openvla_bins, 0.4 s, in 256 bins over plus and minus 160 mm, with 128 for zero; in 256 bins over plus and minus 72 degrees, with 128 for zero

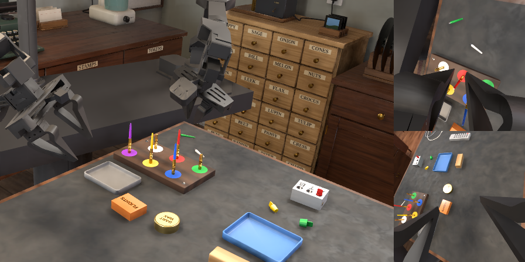R -202 23 837, 56 75 36, -18 53 -83, 66. L -13 -31 1189, -30 72 63, 76 58 -30, 19. Camera 597, 10 -90 -42

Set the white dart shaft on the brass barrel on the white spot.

128 128 128 128 128 128 255 155 162 146 168 74 86 72
